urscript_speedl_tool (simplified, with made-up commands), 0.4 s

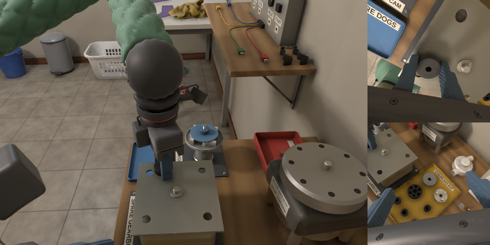R -39 248 107, 57 64 51, 81 -34 -48, 110. L -46 389 365, 0 100 -1, 38 0 -93, 32. Camera 502, -1 61 79, 100 2 0

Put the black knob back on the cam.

right: speedl(in_tool([0.000, 0.000, 0.000, 0.00, 0.00, 0.00]), a=5)
right: rq_move(0)
left: speedl(in_tool([0.002, -0.002, -0.019, 0.00, 0.01, -0.02]), a=5)
left: rq_move(203)
